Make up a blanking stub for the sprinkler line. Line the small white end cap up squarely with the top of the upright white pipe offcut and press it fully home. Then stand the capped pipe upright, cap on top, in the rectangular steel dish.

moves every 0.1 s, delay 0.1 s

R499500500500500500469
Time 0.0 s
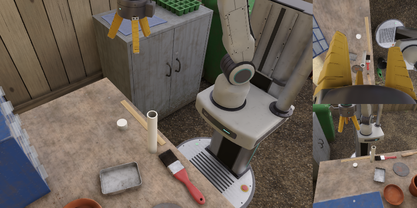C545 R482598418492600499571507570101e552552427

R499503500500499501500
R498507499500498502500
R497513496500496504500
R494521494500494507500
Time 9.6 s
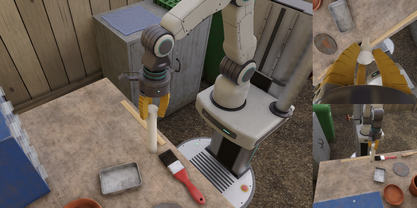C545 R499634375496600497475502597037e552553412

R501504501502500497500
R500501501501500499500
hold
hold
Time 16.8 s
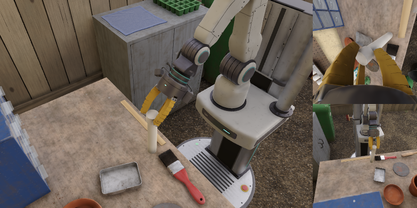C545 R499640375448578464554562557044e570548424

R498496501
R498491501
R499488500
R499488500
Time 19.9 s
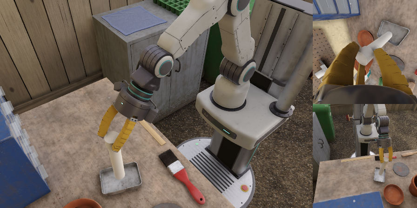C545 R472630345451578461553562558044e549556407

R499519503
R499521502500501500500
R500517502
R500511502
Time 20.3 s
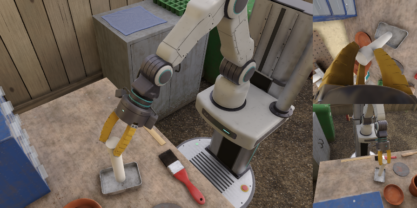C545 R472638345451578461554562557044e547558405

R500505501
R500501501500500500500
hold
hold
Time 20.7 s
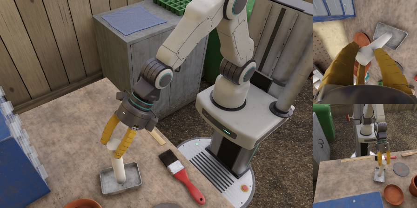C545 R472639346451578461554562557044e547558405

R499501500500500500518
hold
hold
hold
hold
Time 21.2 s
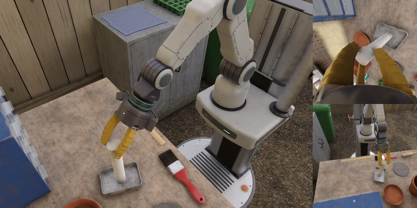C545 R472639345451578461554562557046e547558405

hold
hold
hold
R500499501
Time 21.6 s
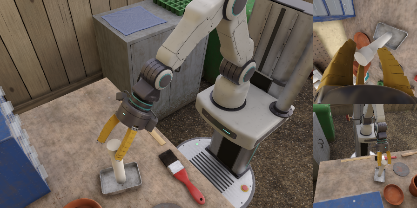C545 R472640345451578461554562557062e547558405

R502496503
R504492505
R508484508
R512477511500500500517
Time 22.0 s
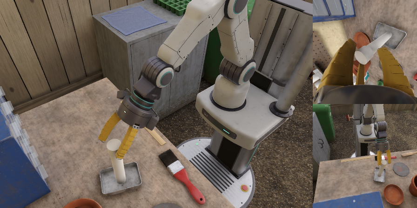C545 R474637347451578461554562557062e550556407

R516469514
R518465516
R516467514
R513473511
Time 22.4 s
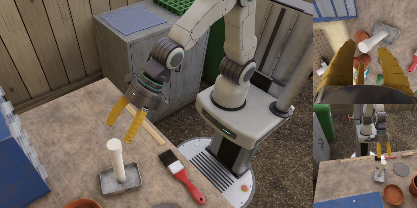C545 R481624352451578461553563557068e560551415

R508481508
R504488505
R501495502
hold
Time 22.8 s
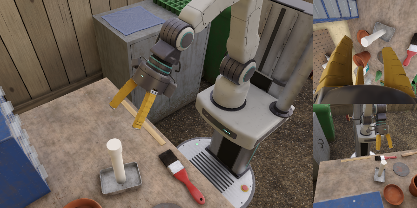C545 R484616355451578461553562557080e564549418

hold
hold
hold
hold
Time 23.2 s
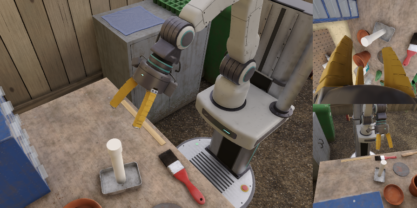C545 R484616355451578461554562557080e564549418

R499500501
hold
hold
hold
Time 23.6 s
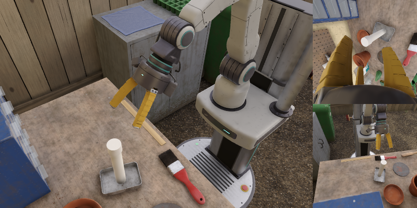C545 R484616355451578461554562557080e564549418

hold
hold
hold
hold
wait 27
done
